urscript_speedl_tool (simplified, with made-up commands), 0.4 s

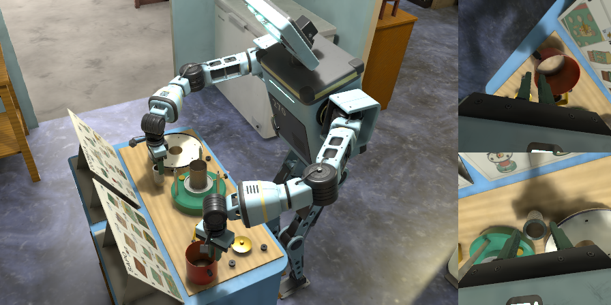R -258 1141 1271, 0 100 0, -45 0 89, 60. L -21 1107 822, 0 100 0, -85 0 52, 15. Base. Camera 1247, 1 64 77, 100 -2 0

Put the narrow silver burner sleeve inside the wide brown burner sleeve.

right: speedl(in_tool([0.000, 0.000, 0.003, 0.00, 0.00, 0.00]), a=5)
right: rq_move(209)
left: speedl(in_tool([0.000, 0.000, 0.000, 0.00, 0.00, 0.00]), a=5)
left: rq_move(220)
set_base([0.000, 0.000, 0.000])
